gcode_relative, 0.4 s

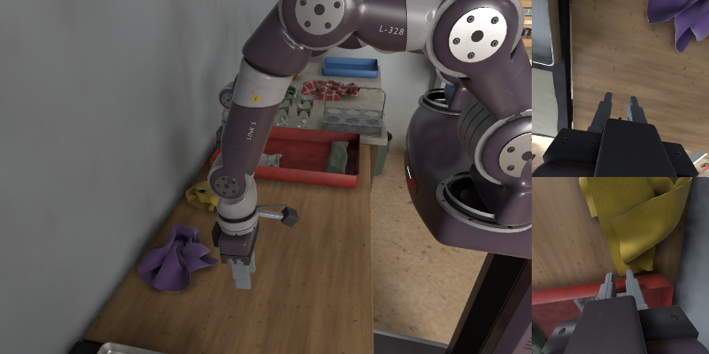R 596 -211 835, 4 1 -100, 100 9 4, 22. L 423 228 884, -5 0 -100, 10 -100 0, 31. Base. Camera 251 685 1419, 23 -81 -55, -97 -26 -2

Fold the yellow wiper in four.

T1 G91 G1 X0.3 Y-0.6 Z-20.2
